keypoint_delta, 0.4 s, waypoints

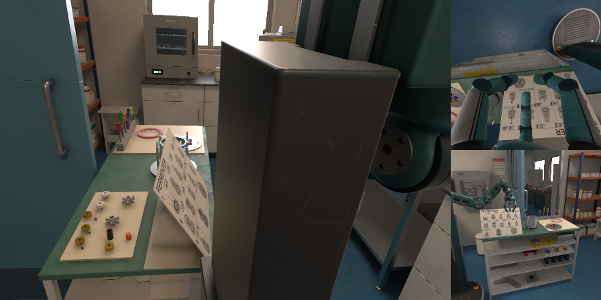R 109 345 884, 0 100 0, -51 0 -86, 33, tips 0 -25 153, 21 12 152, -22 12 152. Base. Camera 655, 2 43 90, 100 -5 0

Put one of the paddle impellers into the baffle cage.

R498500499503499505499500497t500500500i500500500m500500500 B382497528
